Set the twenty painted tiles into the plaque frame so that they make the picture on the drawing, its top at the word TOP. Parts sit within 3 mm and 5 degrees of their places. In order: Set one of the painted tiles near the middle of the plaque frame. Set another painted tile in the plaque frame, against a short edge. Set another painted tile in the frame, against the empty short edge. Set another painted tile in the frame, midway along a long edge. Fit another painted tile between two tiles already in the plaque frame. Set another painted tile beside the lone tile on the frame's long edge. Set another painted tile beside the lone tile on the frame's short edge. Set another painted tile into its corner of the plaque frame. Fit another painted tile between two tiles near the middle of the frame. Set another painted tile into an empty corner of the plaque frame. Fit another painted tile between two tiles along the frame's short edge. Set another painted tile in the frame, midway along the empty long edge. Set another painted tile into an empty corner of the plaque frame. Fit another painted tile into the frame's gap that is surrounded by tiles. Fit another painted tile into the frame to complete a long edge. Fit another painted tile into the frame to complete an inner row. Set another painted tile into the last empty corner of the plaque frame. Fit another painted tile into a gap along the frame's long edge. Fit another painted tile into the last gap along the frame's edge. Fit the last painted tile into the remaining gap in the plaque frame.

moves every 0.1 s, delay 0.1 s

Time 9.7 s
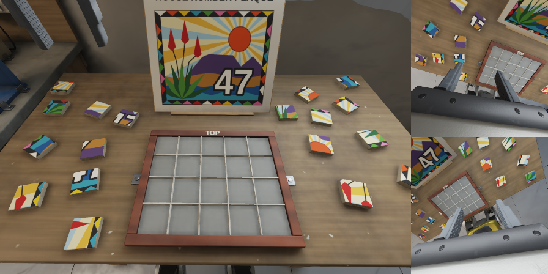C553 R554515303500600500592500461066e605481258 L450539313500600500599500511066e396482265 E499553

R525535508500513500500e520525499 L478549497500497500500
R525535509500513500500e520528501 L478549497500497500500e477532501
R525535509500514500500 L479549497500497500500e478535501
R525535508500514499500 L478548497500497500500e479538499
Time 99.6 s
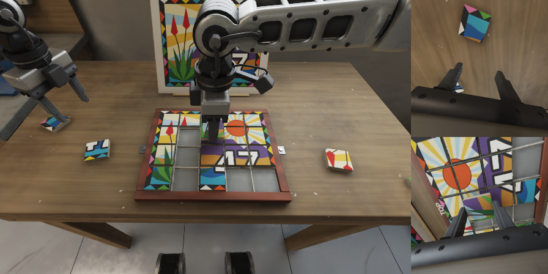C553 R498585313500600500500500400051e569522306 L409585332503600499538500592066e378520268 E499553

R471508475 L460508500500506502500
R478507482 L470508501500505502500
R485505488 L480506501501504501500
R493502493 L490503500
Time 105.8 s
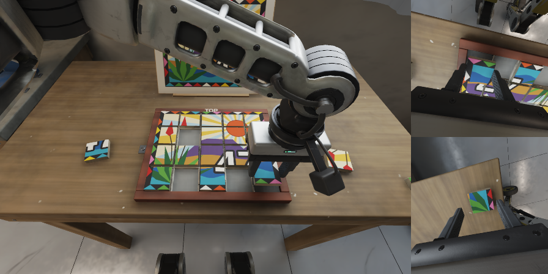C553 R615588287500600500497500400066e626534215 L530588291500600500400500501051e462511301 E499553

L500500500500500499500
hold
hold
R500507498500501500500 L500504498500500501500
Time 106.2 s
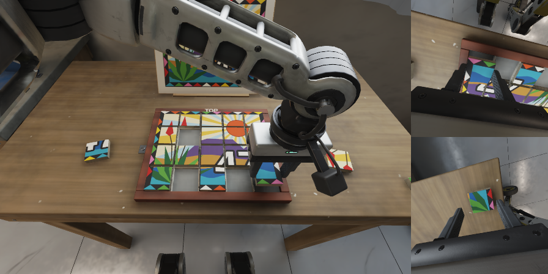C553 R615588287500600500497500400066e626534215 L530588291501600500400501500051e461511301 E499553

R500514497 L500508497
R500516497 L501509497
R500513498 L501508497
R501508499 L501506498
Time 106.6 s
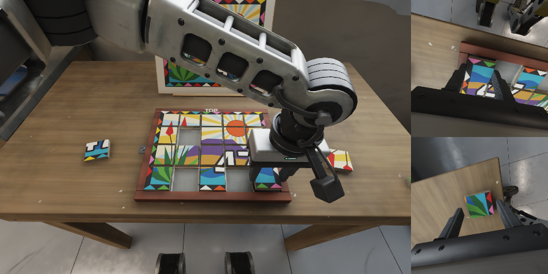C553 R615594285500600500496500400066e626533214 L530591290500600500400500500051e463513301 E499553

R501504500499501500480 L500505499500501500515
R500502500
R499501500500500500500
hold
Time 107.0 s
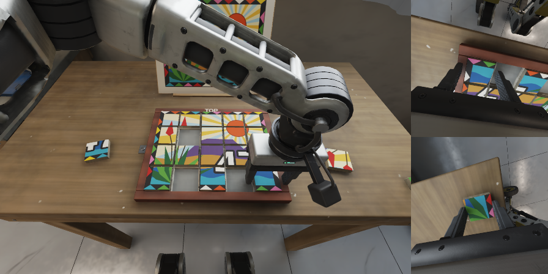C553 R615595285500600500495500400051e626533215 L530593289500600500400500501066e463514301 E499553

R500501500500500500494
L500500501
hold
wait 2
R500496500 L501494500499500500500
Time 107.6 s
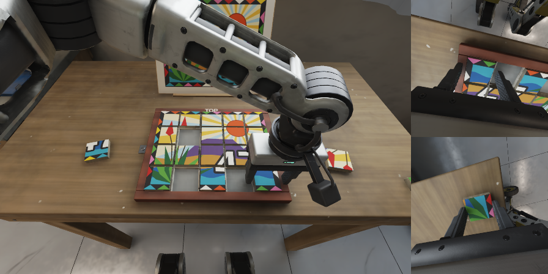C553 R615595286500600500495500400051e626533215 L530593290500600500400500501066e463514301 E499553

R498490500500499500500 L500489500
R492483502e500505502 L493485501499503499500
R484479504e502503505 L485484503500508499500
R473481506e503498513 L475487506500513500500
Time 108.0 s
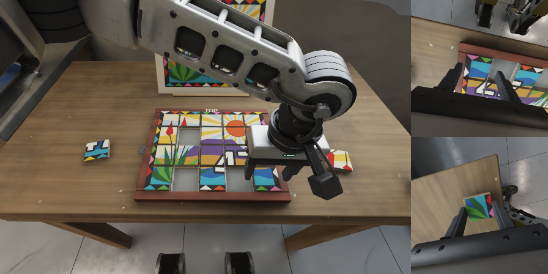C553 R612588286500600500496500400051e626533216 L527587290500600499400501507066e458511301 E499553

R464486507e504497520 L466490507500515500500
R457490509500499500500 L458493508500516500500
R451495509 L453497509500517501500
R448497509 L452499510500517501500
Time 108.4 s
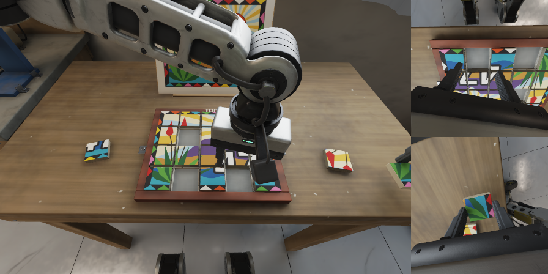C553 R593584290500600500497500400051e628532227 L510584294500600499405500531066e441509303 E499553

R448499508 L452500510500517500500
R449500506 L452500510500517500500
R448500506 L451500510500516500500
R448500505 L451500510500516500500
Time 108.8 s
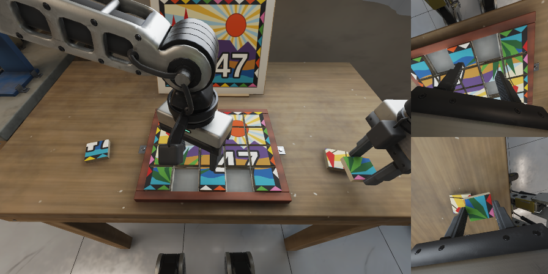C553 R570584293500600500497500400051e627528248 L488584298500600500416501554066e418510299 E499553

R448500504500499500500e482488557 L452501510500517501500e454502480
R448500503e476487557 L452501510500517501500e458502477
R449499503e470489555 L452500510500517500500e457504473
R448500501e465493553 L452500509500517500500
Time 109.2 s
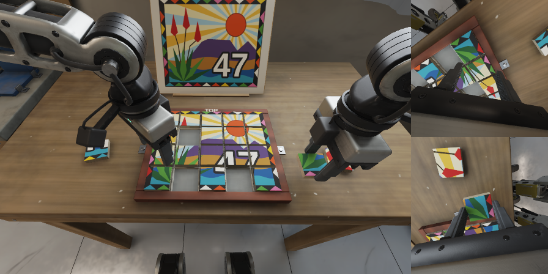C553 R548584294501600500498500400051e616523274 L467584302500600499432501574066e398511288 E499553

R448500500e460492549 L452500509500517501500
R448500500 L451503510500517501500
R448499499500499501500 L452505510500517500500
R448499498 L457507509500517500500
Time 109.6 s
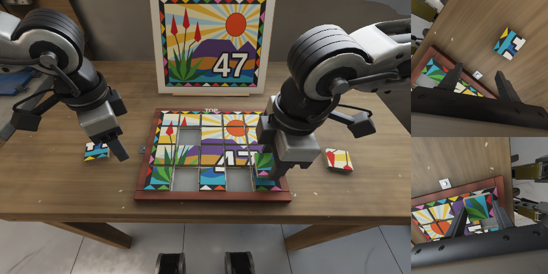C553 R525584294500600500498500400051e596520294 L446585306500600499453501588066e383516273 E499553

R448500497 L463508508500516500500
R448503496 L472508506500513501500
R449505495 L481506504500510501500
R454506495e452502513 L490503502500506500500
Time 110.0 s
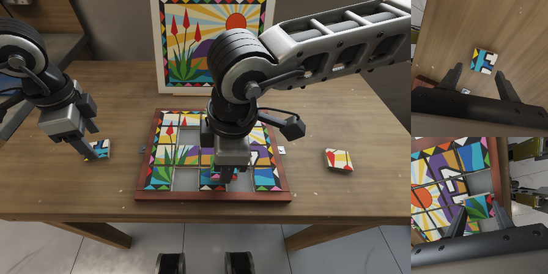C553 R502585292500600500499500400051e572521305 L433588309500600499472501596066e377520265 E499553

R461507495500499500500e458501508
R471506496
R480505498
R490502499501500501500
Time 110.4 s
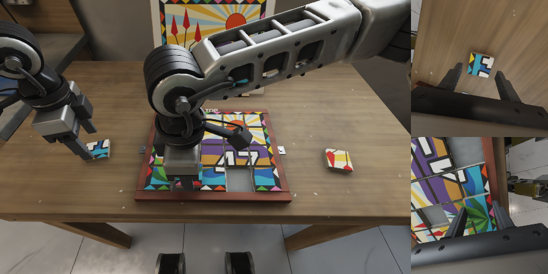C553 R488588290501600499500499400051e557522307 L432588309500600499474501596066e377520265 E499553

hold
R500500500
hold
hold
hold
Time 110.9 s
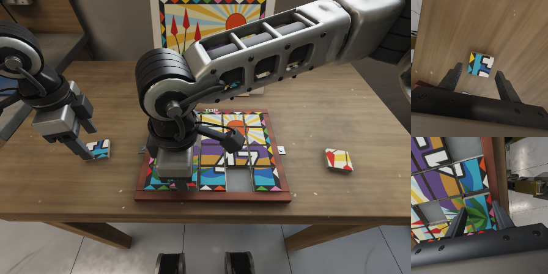C553 R487588290500600500500500400051e556522307 L432588309500600499473501596066e377520265 E499553

R501502501 L500507501
R501505502 L500514501501500500500
R501507501 L500516501
R500507499 L500513501
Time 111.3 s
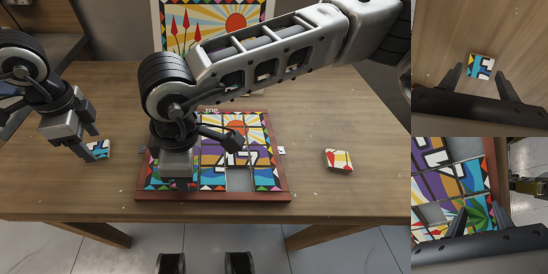C553 R488590291500600500500500400051e557523307 L432593309500600500473500596066e377522265 E499553

R500505498 L499509500e501499502
R500503499499500500515 L499505500500501500480
hold
R500500500 L501500500
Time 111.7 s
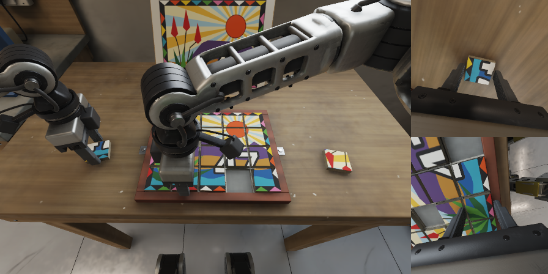C553 R488592290500600499500499400066e556524308 L432596310500600500474500597051e377522266 E499553

hold
hold
L500500500500500500495
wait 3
R500495500501501500500 L500495500
R501489500501500500500 L502489500
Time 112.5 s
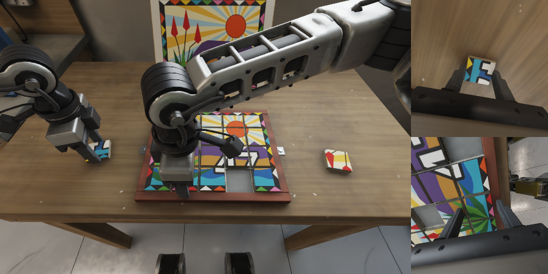C553 R488592290500600499499499400066e556524307 L432596309500600500474500597051e377522266 E499553

R506487501501496500500 L506482499
R514488502500492500500 L512478497500501501500
R523490503500487500500 L519480496500502501500
R530492505500483500500 L526485494500503500500
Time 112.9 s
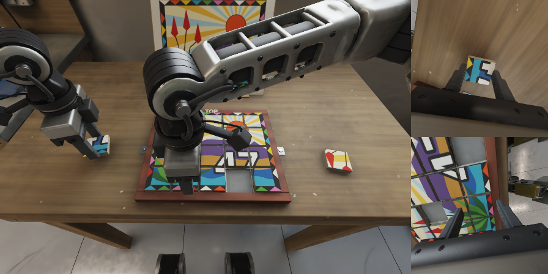C553 R492586291500600500508500400066e563521307 L436588309499600500475500597051e379519268 E499553

R537495506500482499500 L532491493500503500500
R542497506500483499500 L536494492500503500500e520489524
R544499506500483500500 L538497491500503499500e524489525
R544499506499482500500 L537499491500503500500
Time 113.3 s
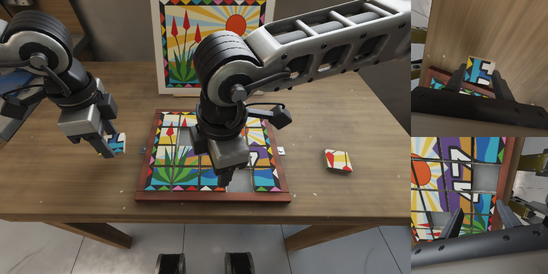C553 R509584294500600501534501406066e582520302 L450584306499600500480499598051e387514278 E499553

R543499506500482499500 L537500491500503500500
R543500507500482499500 L537501492500503499500
R543501507500482500500 L537501492500503499500
R544500506500482500500 L538500492500504500500
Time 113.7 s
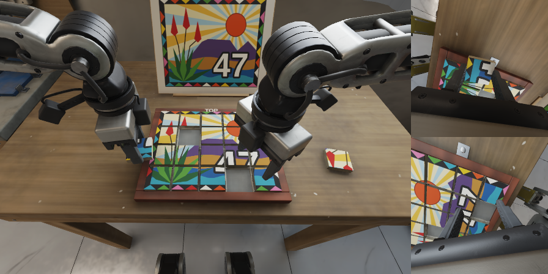C553 R528583297500600501558501419066e602522290 L466584302499600500484500599051e400512289 E499553

R544500506500482500500 L538499492500504500500
R543500506500482499500e532501463 L537500492500503499500e536496518
R543500507500482499500 L537500491500503499500
R543500507500482500500 L537500491500503500500
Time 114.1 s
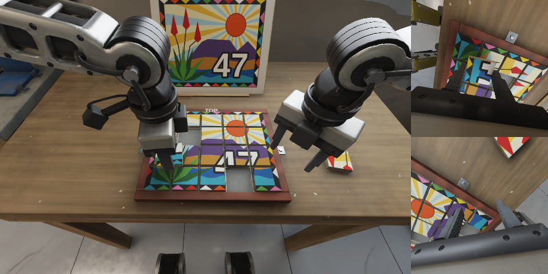C553 R547584299500600501578501437066e616523273 L483584298500600500489500599051e416511298 E499553

R544503506500482500500 L537500491500503500500
R543505506500482499500 L537500492500503500500
R539507506500482499500 L537502492500503499500
R533508505500482499500 L536505492500503499500
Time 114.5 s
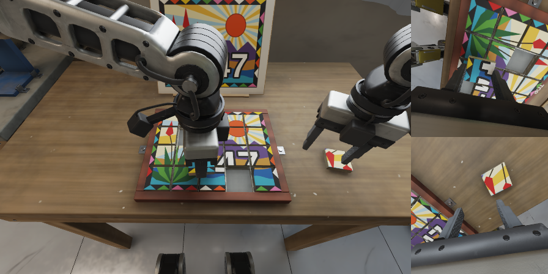C553 R566585302500600501592500460066e624527257 L500584295499600500494500600051e433512303 E499553

R525507504500485500500 L533507493500503500500
R517505503500489500500 L529507494500503500500
R509503502 L522506495500503499500
L514504496
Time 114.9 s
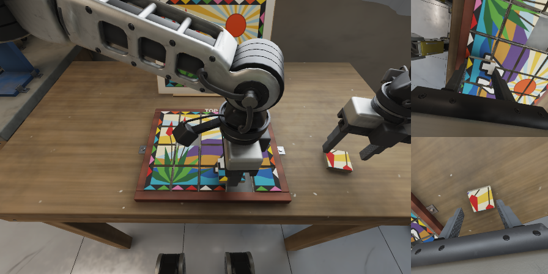C553 R576588304500600500598500479066e626528252 L513587291499600500499500600051e446514304 E499553

L507502498500501500500
hold
hold
hold
